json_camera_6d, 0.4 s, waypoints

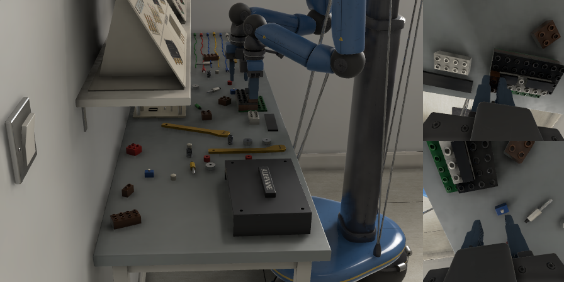R 97 -227 2063, 1 91 42, -100 3 -4, 39. L 137 -154 1904, 0 91 42, -5 -42 91, 14. Base. Camera 1505, -1 -91 -42
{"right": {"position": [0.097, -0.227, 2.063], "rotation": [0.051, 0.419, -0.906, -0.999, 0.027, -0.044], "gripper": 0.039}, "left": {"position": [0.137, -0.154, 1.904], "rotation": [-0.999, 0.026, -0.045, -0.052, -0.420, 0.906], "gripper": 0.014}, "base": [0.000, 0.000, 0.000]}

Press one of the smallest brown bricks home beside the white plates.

{"right": {"position": [0.098, -0.228, 2.063], "rotation": [0.053, 0.425, -0.904, -0.999, 0.029, -0.045], "gripper": 0.039}, "left": {"position": [0.137, -0.148, 1.907], "rotation": [-0.998, 0.030, -0.052, -0.060, -0.421, 0.905], "gripper": 0.000}, "base": [0.000, 0.000, 0.000]}
